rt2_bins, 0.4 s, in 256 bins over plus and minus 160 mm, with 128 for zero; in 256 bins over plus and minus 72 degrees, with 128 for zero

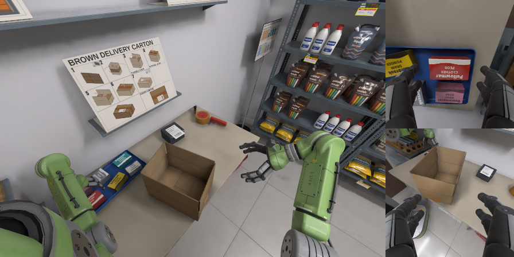R 506 -122 270, 3 79 -61, 99 4 10, 110, tips 18 -63 147, 18 63 147, -18 63 147, -18 -63 146. L 324 546 77, 0 0 -100, -91 41 0, 119, tips 18 68 147, 18 -67 148, -18 -67 147, -18 66 147. Base. Camera 115 16 786, 72 14 -68, 19 -98 0

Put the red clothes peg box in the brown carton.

0 128 128 128 128 128 128 35 128 128 128 128 128 128 128 128 128 128 128 128 128 126 103 128 128 128 12 128 130 127 128 126 127 128 125 127 128 131 127 128 128 128
